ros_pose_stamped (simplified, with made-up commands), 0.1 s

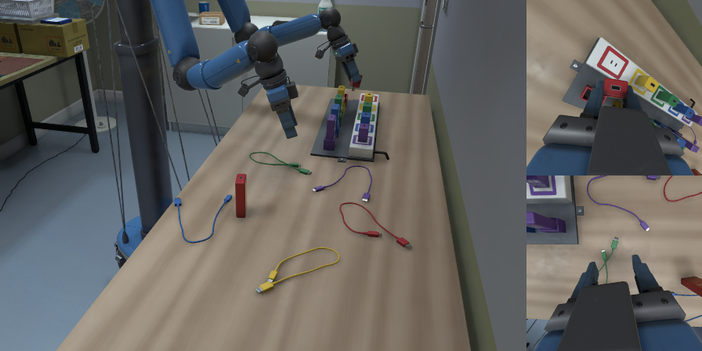R 517 -409 984, 34 6 -94, 18 -98 1, 63. L 642 142 963, 47 -9 -88, 35 -90 28, 37. Base. Camera 726 -1571 1478, -21 85 -48, 97 24 0
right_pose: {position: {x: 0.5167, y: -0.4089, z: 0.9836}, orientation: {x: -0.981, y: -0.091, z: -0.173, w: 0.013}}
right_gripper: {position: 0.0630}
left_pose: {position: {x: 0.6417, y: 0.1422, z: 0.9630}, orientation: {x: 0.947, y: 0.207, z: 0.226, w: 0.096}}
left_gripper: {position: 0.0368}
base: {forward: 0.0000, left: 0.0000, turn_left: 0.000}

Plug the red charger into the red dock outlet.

right_pose: {position: {x: 0.5160, y: -0.4092, z: 0.9842}, orientation: {x: -0.981, y: -0.091, z: -0.173, w: 0.013}}
left_pose: {position: {x: 0.6611, y: 0.1445, z: 0.9623}, orientation: {x: 0.951, y: 0.145, z: 0.266, w: 0.063}}
left_gripper: {position: 0.0000}
base: {forward: 0.0000, left: 0.0001, turn_left: 0.000}
